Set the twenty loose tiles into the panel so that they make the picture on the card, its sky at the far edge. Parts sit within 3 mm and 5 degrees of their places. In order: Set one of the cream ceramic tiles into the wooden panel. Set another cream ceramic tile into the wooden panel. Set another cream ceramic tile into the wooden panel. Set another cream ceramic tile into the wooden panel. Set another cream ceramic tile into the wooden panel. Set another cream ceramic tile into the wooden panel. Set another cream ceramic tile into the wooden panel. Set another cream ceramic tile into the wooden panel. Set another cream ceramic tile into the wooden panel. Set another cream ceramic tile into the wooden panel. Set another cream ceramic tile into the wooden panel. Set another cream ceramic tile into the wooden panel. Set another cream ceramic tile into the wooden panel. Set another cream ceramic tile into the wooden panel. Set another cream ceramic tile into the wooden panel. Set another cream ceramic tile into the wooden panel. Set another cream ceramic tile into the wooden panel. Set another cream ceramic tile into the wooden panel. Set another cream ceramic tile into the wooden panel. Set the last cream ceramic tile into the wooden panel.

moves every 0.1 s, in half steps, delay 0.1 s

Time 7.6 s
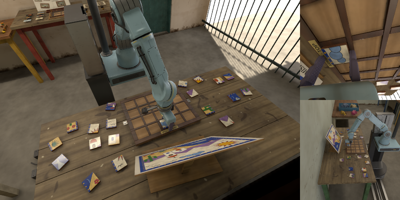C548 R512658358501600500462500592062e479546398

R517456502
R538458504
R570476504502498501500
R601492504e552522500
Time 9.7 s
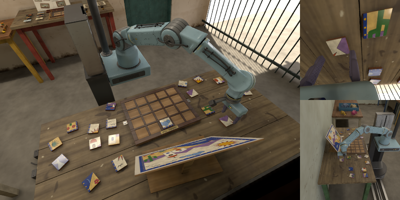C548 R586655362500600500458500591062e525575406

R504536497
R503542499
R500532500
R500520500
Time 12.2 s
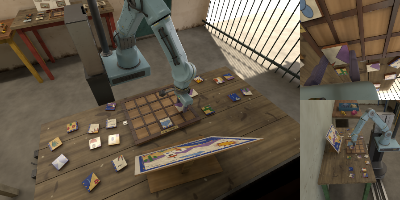C548 R527653377500600499461501592051e489538410

R469510509502502501500
R487504504
R497502501500500500500
R500500500
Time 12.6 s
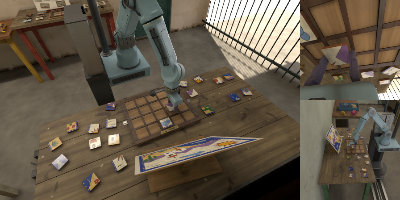C548 R521655379500600500462500593051e487537410

hold
hold
R502512501508500497500
R504522502516500495500
R501522498513500496500
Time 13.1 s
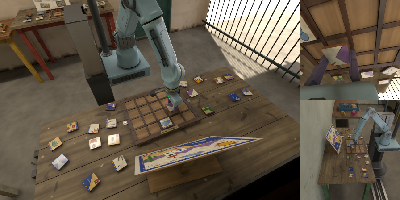C548 R521656379501600504462497592051e485540406

R500516500
R499510497
R496504494497500501500
R498504495490500502500
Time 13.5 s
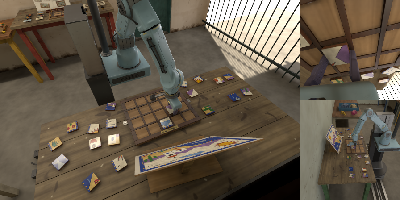C548 R521659378503600508462494592051e484542404

R501508498485500503500
R500506500488500501500
R499502502496500500511
hold
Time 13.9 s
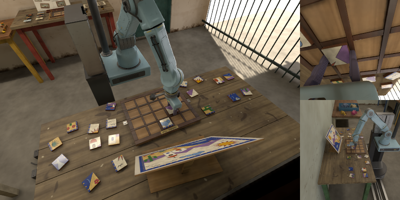C548 R521661378502600500462500593051e488541407

hold
hold
hold
hold
R499482502499500502500
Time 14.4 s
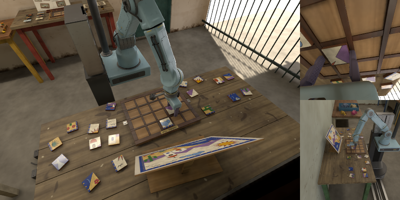C548 R521661378501600500462500592062e488541407

R503464504
R511456514
R523460530502498501500
R543476560502494501500
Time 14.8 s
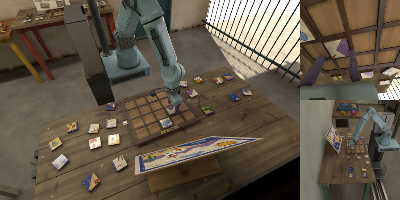C548 R522653381500600500462500592062e488535413

R565492585500492500500
R574500596500492500500
R571500595500494500500
R570500596500494500500
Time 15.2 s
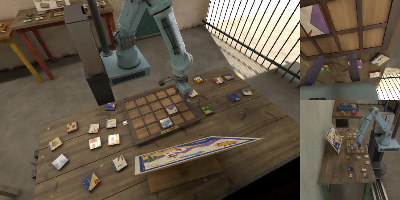C548 R536651399500600500457500590062e498533423

R572500597500492500500
R572500597500492500500
R573502595500494500500
R572506593500494500500
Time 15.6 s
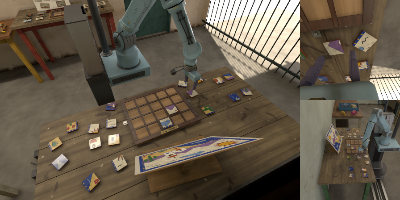C548 R552651420500600500452500588062e510533435

R566512590500492500500
R554514575500494500500
R541514557500496500500
R525512531
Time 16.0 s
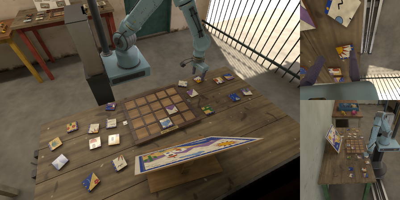C548 R565654438499600500448500585062e520536444

R511506514
R503502504
hold
hold
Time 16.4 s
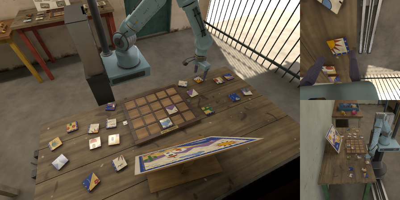C548 R567655441500600500448500585062e522537445

R503520499
R503540499
R503542499
R500532500501500498500
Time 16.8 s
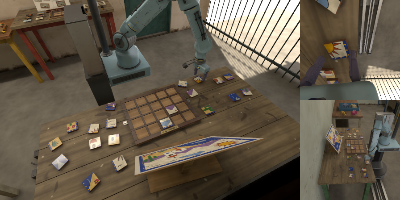C548 R568661441500600500448500585062e526541444

R500522500
R500512500500500500486
hold
R500502500
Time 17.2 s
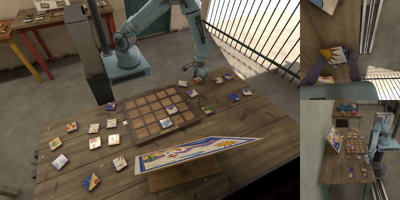C548 R568664441500600500448500585051e527543443

hold
hold
R500500500500500500495
hold
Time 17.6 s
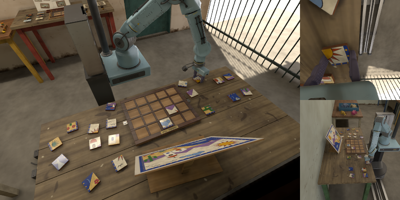C548 R568664441500600500447500585051e527543444

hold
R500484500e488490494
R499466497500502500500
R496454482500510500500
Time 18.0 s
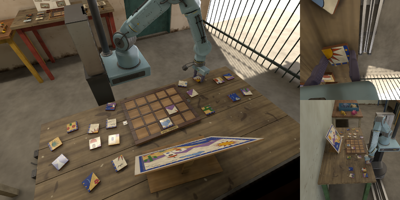C548 R568661441500600500448500585051e525541443

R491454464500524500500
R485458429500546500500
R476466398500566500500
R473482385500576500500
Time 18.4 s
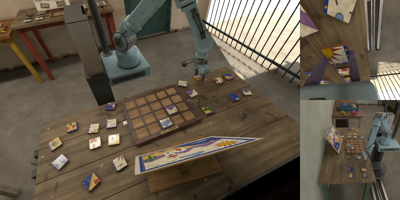C548 R564652426500600500479500598052e517536438

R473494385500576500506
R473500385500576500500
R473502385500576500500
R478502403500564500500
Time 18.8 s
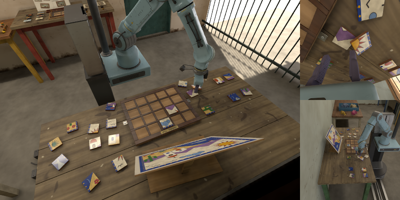C548 R558651401500600500538499593048e514539430

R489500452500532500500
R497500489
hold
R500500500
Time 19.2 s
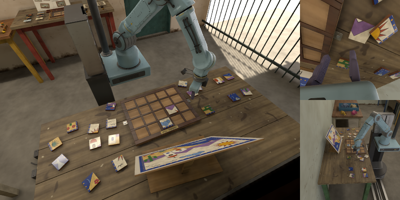C548 R557651394500600501550499586048e514540427

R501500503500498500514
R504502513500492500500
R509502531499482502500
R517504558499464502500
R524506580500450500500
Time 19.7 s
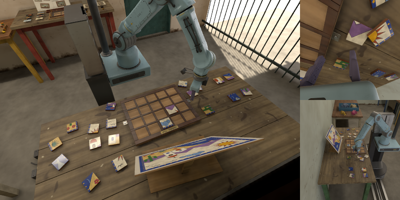C548 R558652399500600500541500591062e515539430

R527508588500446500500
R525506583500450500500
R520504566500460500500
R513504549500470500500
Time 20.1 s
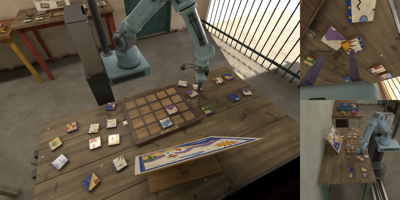C548 R564653418500600500503500600062e518538437

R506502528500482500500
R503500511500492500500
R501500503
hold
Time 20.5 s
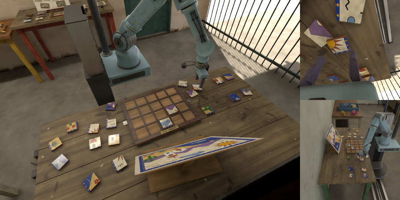C548 R565653423500600500491500600062e519538438

hold
R500502500499500502500
R502512501492502516500
R504522500485502530500
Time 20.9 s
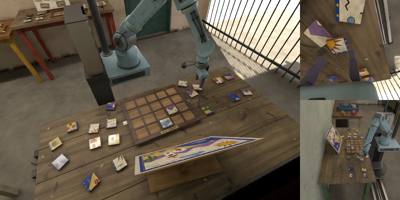C548 R565654423495600497492502600062e522539440

R504526502488502523500
R498524499495500509500
R495526497
R496528498
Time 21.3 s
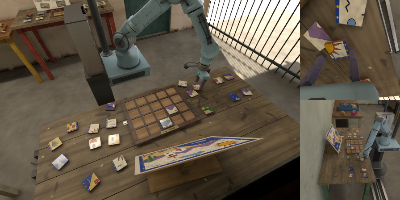C548 R565660423484598492492506599062e529545444

R496522498
R496512498500500500486
hold
hold
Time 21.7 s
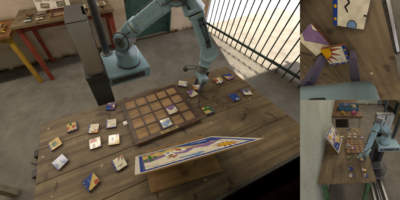C548 R565663422484598492492506599052e530546443

R500500500
hold
R500500500500500500495
hold
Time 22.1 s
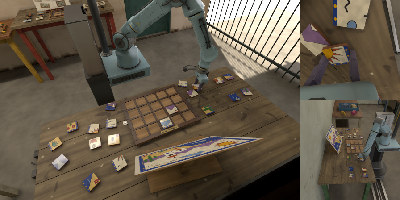C548 R565663422484598492492506599051e530546443

hold
R504484502509500482500
R506466501516502468500
R499454484511510474500
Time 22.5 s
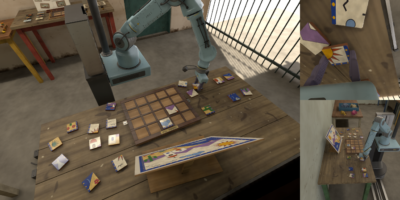C548 R565660423496600498493502600051e524542439

R494454468505522491500
R484460435501542498500
R474472406500558500500
R471486393500566500500
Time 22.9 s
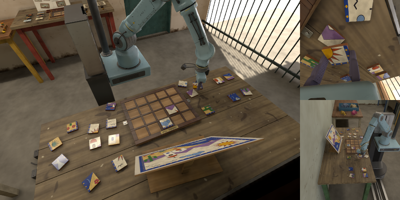C548 R562652409500600500523500597051e516538433

R472496396500566500500
R472500396500566500500
R471502395500566500500
R472504396497566501500
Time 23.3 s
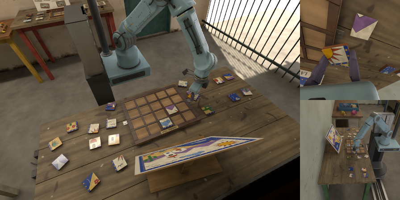C548 R556651386500600501567499574051e515542425

R474508401497562501500
R477512421498550499500
R482516439500538500500
R490512466500522500500
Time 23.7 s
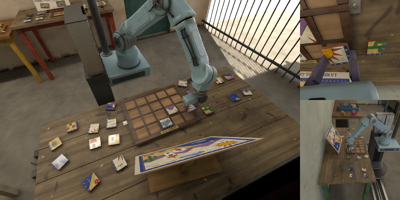C548 R550654368500600500591500542051e516549417

R497506487500510500500
R500502496
R499500497
hold
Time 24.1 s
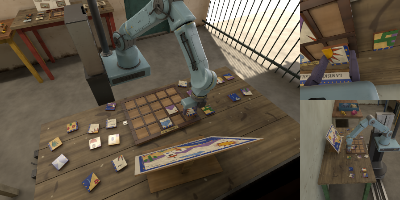C548 R550655366500600500593500538051e516550416

hold
R501512503509498496500
R501522503516498490500
R497522501513500493500
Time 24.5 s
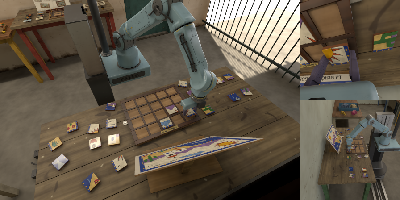C548 R550657366503600506592494538051e514552413

R497516501
R499510497
R497504492499500502500e496506491
R498504495493500505500
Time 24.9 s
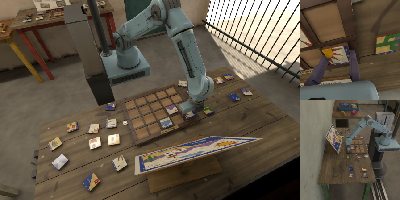C548 R550659366504600508592493538051e513554410

R500508500487500509500
R501506503
R503502504496500503511
hold
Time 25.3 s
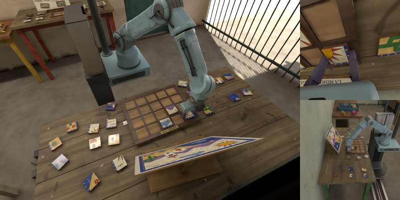C548 R550661366500600502592500538052e516554413

hold
hold
hold
hold
R500484500498500499500
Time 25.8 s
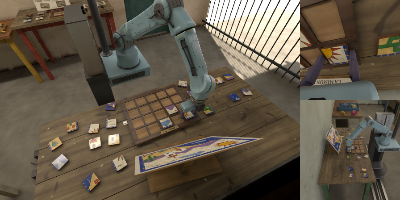C548 R550661366500600502592500538062e516554413

R504466500
R513456505498500499500
R529460510
R554474517
